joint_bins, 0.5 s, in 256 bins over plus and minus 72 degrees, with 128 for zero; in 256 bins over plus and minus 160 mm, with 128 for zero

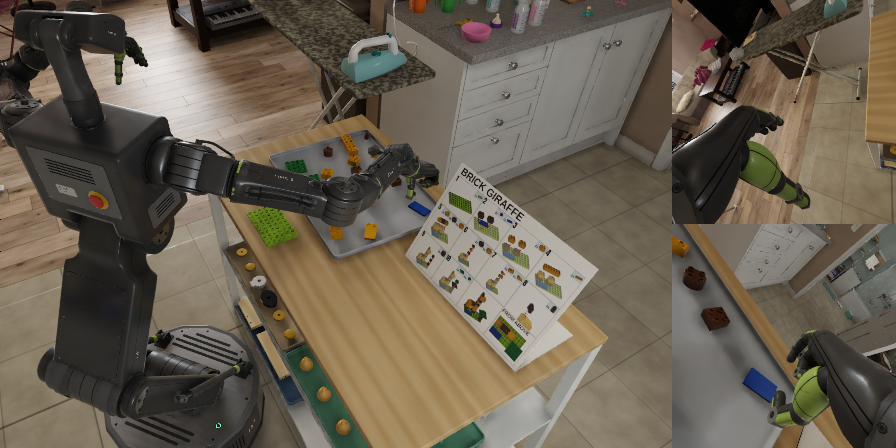R joints 46 69 -54 66 58 -41 22, 534 -613 74, 3 -13 -99, 94 -34 8, 28, tips 16 17 107, 16 76 108, 6 44 74, -10 40 66, -22 39 59. L joints 74 59 -42 122 69 -102 50, 444 258 335, 0 0 -100, -100 0 0, 96, tips 15 12 123, 21 -106 124, 4 -106 125, -13 -107 122, -28 -104 102. Torso joints 442. Base. Camera -666 -820 1070, 68 27 -69, 36 -93 0

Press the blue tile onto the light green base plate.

124 121 130 112 141 132 119 74 128 128 128 128 128 128 128 128 128 128 128 128 128 128 128 128 128 128 128 128 128 128 255 128 128 128 128 128 128 128 128 128 128 128 128 128 128 128 128 128 128 128
